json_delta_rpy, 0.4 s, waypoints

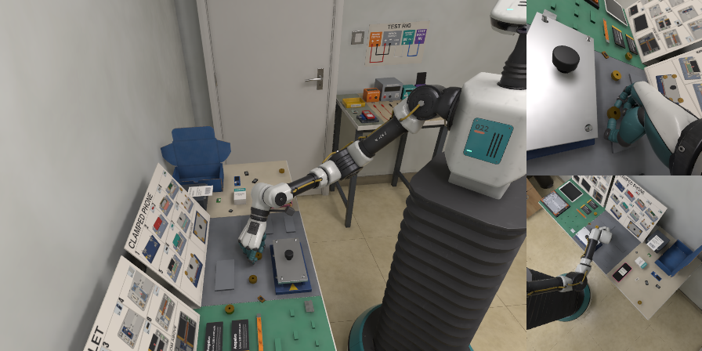R 485 -457 1, 0 0 -100, 94 34 0, 12, tips 17 26 106, 18 64 108, 6 44 68, -10 40 60, -21 39 54. Base. Camera 991 143 839, -57 -62 -54, -71 70 -4

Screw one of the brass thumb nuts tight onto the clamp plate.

{"arm": {"position": {"x": 1.4, "y": 5.8, "z": 26.2}, "rotation": {"roll": 0.1, "pitch": 0.0, "yaw": -0.5}, "grip": 0.00, "thumb": {"thumb_x": -0.4, "thumb_y": 2.5, "thumb_z": -0.9}, "index": {"index_x": 1.0, "index_y": -6.0, "index_z": -2.0}, "middle": {"middle_x": 0.0, "middle_y": 1.0, "middle_z": -4.0}, "ring": {"ring_x": 0.0, "ring_y": 1.0, "ring_z": -2.3}, "little": {"little_x": 0.2, "little_y": 1.0, "little_z": -1.7}}}
